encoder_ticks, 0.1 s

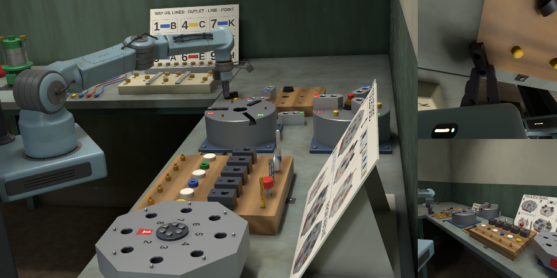R joints -35 87 -76 34 44 102 161, 737 243 22, 0 -1 -100, -19 -98 1, 14. Torso joints 513. Base. Camera -166 -1643 622, 37 86 -35, 90 -43 -9
1655,3036,1185,2435,2546,3213,3875,14,513,0,0,2048

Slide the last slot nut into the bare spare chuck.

1654,3033,1185,2435,2542,3217,3873,0,514,0,0,2048
